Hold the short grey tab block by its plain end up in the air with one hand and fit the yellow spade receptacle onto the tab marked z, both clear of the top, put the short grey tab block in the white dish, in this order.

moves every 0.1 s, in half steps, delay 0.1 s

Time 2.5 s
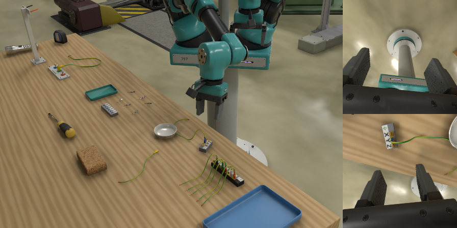C532 R519673519491599486414500550052 L557635579500600500403500526094

R503540484
R499528492
R498514496
hold
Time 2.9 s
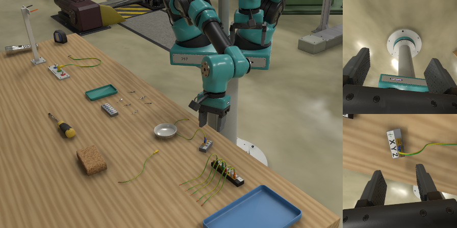C532 R520681516491598485414500551052 L557635579500600500403500526094

hold
R498500499500500500492
R498508496
R497520495500500500485
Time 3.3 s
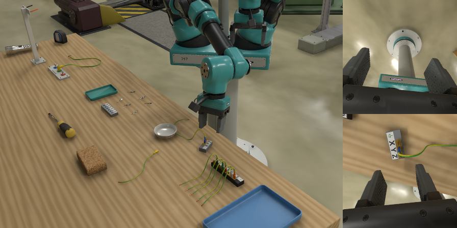C532 R520682516491598485414500551047 L557635579500600500403500526094

R495530490500502500500
R492538488
R494536489
R495530493
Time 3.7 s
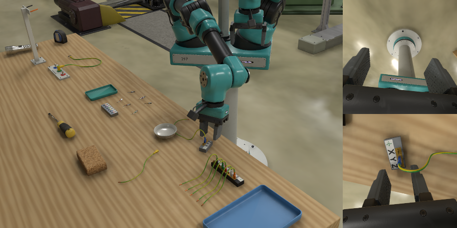C532 R518688514491599486415500552037 L557635579500600500403500526094

R498522496
R498514496
hold
hold
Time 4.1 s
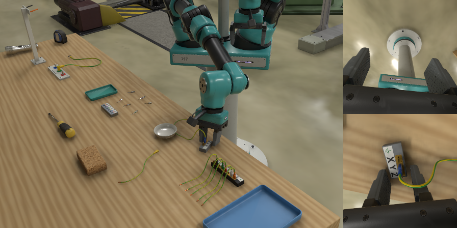C532 R518692513491598485415500552037 L557635579500600500403500526094

hold
R500502500500500500464
hold
R500500500
hold
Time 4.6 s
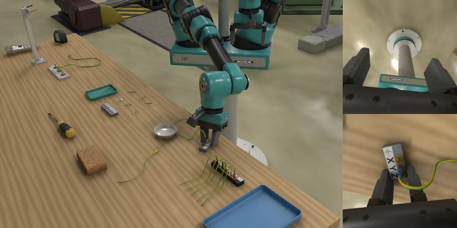C532 R518693513491598485415500552025 L557635579500600500403500526094

hold
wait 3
R500492500 L498500499502500501500
R499484502 L494502495502500504460
R497472503498494499500 L488504487504502511460
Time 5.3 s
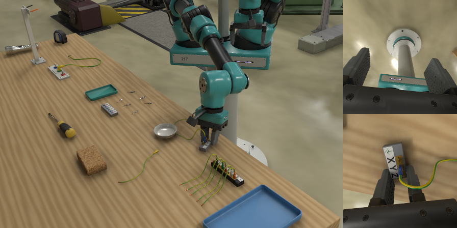C532 R518691513491598485415500552024 L557635579499600500403499526094

R493464505498488499500 L479504479508502518460
R488458511498482499500 L472504471510502525460
R484464515501476498500 L466508466512504529464
R480462520500468497500 L462508462515504531500
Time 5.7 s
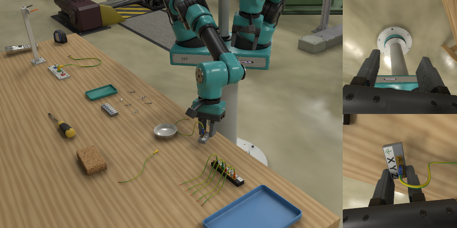C532 R516684515493598483409501542024 L552636574484599506405483527059

R478464523498464499500 L461508459515504534500
R475462523498462499500 L460506458517504536500
R476466522500462497500 L460506458517504536500
R476464522498462499500 L460506458515504534500
